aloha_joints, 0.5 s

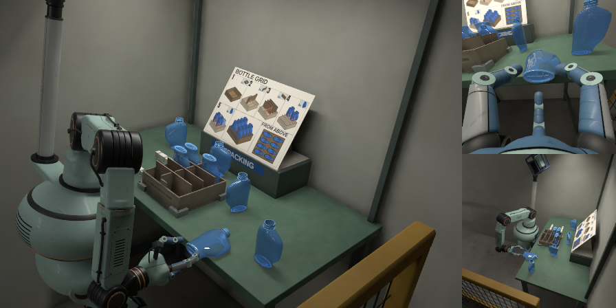R joints 109 71 102 68 100 -46, 44 -406 28, 100 7 -2, 4 -79 -61, 61, tips 0 -39 147, 33 19 147, -34 19 147. Torso joints 268. Base. Camera -571 -1144 805, 64 63 -43, 73 -68 10
[1.897, 1.239, 1.776, 1.189, 1.742, -0.805, 0.43, 0.000, -0.039, 0.147, 0.033, 0.019, 0.147, -0.034, 0.019, 0.147, 0.268, 0.000, 0.000, 0.000]

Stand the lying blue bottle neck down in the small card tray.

[1.885, 1.249, 1.777, 1.201, 1.741, -0.813, 0.43, 0.000, -0.039, 0.147, 0.033, 0.019, 0.147, -0.034, 0.019, 0.146, 0.268, 0.000, 0.000, 0.000]
